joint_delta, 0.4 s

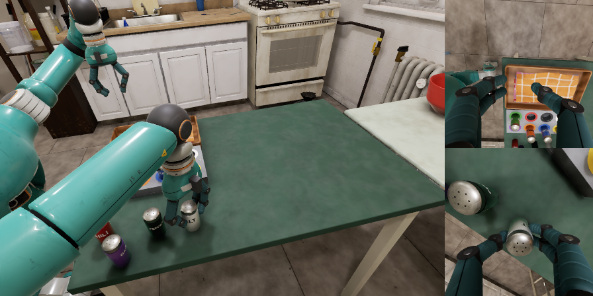R joints 137 68 -84 89 106 -94 6, 584 -194 51, -1 0 -100, 71 71 -1, 30, tips 0 -24 145, 12 24 146, -12 22 147. L joints 145 98 -65 120 -53 113 64, 383 282 179, 0 0 -100, 100 1 0, 40, tips 0 29 145, 12 -28 147, -12 -28 146. Torso joints 222. Base. Camera 621 -524 480, 12 78 -61, 98 -20 -6

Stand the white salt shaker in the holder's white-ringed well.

R531496498478518474491485t500512496i500490497m500489496 L499500499501499499500501t500500500i500500500m500500501 B500500500
